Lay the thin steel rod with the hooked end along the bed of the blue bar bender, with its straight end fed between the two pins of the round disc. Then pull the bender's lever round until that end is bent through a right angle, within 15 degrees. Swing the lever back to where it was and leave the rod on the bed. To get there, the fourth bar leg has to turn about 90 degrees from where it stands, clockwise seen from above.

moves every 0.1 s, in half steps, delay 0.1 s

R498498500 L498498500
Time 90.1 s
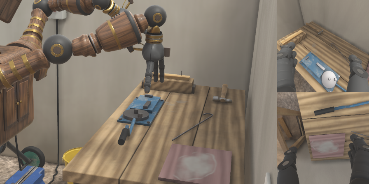C516 R518600618500600500523500597126t500425645i523574647m500574647r477574647e439570605 L507575754576557531539498408126t500576645i523426647m500426647r477426647e390557779

Li500498499r500498499
R500500500 Li500490495r500490495
L500500500i500486493r500486493
Li500480489r500480489
Li500484491r500484491
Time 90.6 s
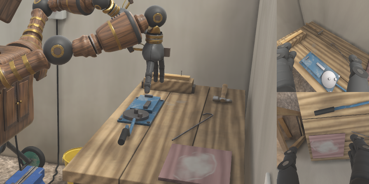C516 R518600618500600500523500597126t500425645i523574647m500574647r477574647e439571605 L507575754576557531539498408126t500576645i523416642m500426647r477416642e390557779

Li500487491r500487491
Li500491492r500491492
hold
Lt500499500m500501500
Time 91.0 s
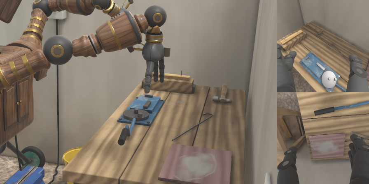C516 R518600618500600500523500597126t500425645i523574647m500574647r477574647e439571605 L507575754576557531539498408126t500576645i523401632m500426647r477401632e390557779

L509504504492500500500t500491500m500509500
L526514512482500500500t500488500m500512500
L543526517469498500500t500489500i500499500m500511500r500499500
L555536521461498500500t500491499m500511499
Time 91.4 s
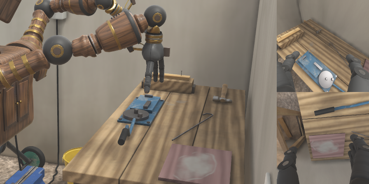C516 R518600618500600500523500597126t500425645i523574647m500574647r477574647e439571605 L511578755576560525539489409114t500567646i523398629m500436647r477398629e392559780

L563544523453498499500t500492500m500511500
L565552522447498497500t500493500m500511500
L566556518444498495500t500494500m500512500
L562558515444498493500t500493500m500511498
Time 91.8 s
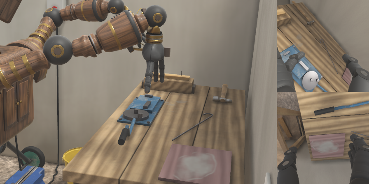C516 R518600618500600500523500597126t500425645i523574647m500574647r477574647e439571605 L525588760576565503540456419093t500558645i523397629m500448647r477397629e401570785

L559558512444498493500t500493499m500505500
L555558509442496492500t500492499m500504498
L548554506443496490500t500491500
L545550501445496489500t500496499m500503500
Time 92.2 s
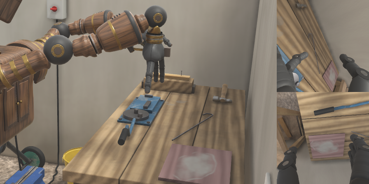C516 R518600619500600500523500597126t500425645i523574647m500574647r477574647e439571605 L538601762580556478538424447077t500551645i523397629m500456645r477397629e409587790

L548546496445496489500t500496500i500502501m500512498r500502501e516558501
Re498496500 L547544491446494487500t500499500i500501500m500500499r500501500e511516498
L540538494446492487500t500497498i500500499m500498499r500500499e505492495
Re500504500 L536554514488494479500t500496500i500499499m500502499r500499499e512468492
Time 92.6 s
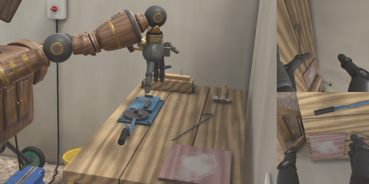C516 R519600618500600500523500597126t500425645i523574647m500574647r477574647e438569605 L548611760585535461532406485067t500547645i523399630m500462644r477399630e413600791

L525616538531492498500t500487499i500502502m500517497r500502502
L496656520536502532500t500498499i500500501m500498501r500500501
R502500502 L538456463372488478500i500499500m500493501r500499500e526790473
Re502506500 L559392459336472452500e519854469
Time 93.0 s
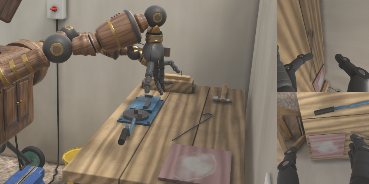C516 R519600618500600500523500597126t500425645i523574647m500574647r477574647e438570605 L551635765583544466538410477056t500540644i523398630m500467644r477398630e418591787

L573400452331468447500t500503499
L580436441344472454500
L580466437359476461500
R503502495 L575484444380478469500
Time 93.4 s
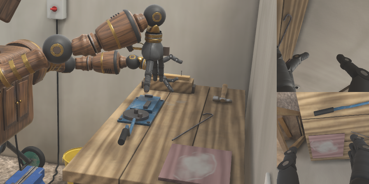C516 R518600619500600500523500597126t500425645i523574647m500574647r477574647e439571605 L557624765594501467516412545068t500544643i523398630m500458644r477398630e416627788

R499500494 L559500461402478480500
L537506481427482489500
R493496503 L524508493444484495500
L524514495453486499500
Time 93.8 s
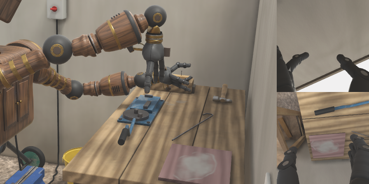C516 R518600618500600500523500597126t500425645i523574647m500574647r477574647e439570605 L569624759596474490497457590068t500544643i523398630m500458644r477398630e428656768

R502500502 L526516493459488502500
L527518489456490505500
L530522484448490506500
L535526477445490509500
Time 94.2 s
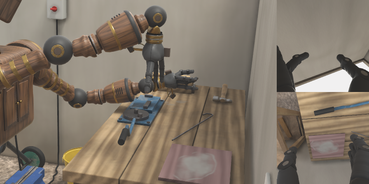C516 R518600619500600500523500597126t500425645i523574647m500574647r477574647e439571605 L575629758597476508489490599068t500544643i523398630m500458644r477398630e434663757

L539528469444490513500
R498498498 L539530459446494515500
L540532453447496518500
L541532449447498522500
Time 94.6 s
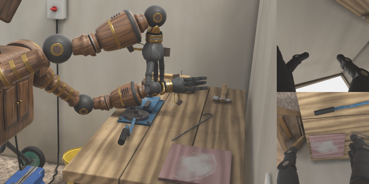C516 R518600618500600500523500597126t500425645i523574647m500574647r477574647e438570605 L583636751597492521482530594068t500544643i523398630m500458644r477398630e443665743

L540532445448500524500
R500500500 L539532441450504526500
L537532438449506528500
L533532439451506531500
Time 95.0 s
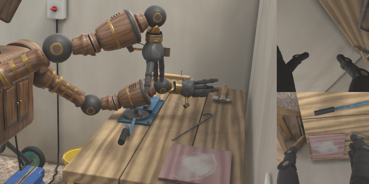C516 R518600618500600500523500597126t500425645i523574647m500574647r477574647e438569605 L593644738597518518474560575068t500544643i523398630m500458644r477398630e454661730

L526532442453508531500
L519530447454508533500
L514530454454508535500
L507530467456508534500
